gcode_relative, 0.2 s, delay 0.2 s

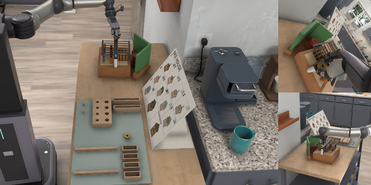R 267 -631 975, -1 0 -100, -98 -19 1, 21, tips 13 23 104, 20 55 105, 5 56 105, -8 36 47. Base. Camera -1289 -402 1897, 74 -19 -65, -19 -98 6

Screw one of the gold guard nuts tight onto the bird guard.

G91 G1 X-0.3 Y0.2 Z0.1 A-0.1 B0.3 C15.1 S30.1
M100 (thumb) -0.5 -3.8 0.2
M100 (index) 0.1 3.9 0.1
M100 (middle) -0.1 3.3 0.4
M100 (ring) 0.0 -0.5 1.0
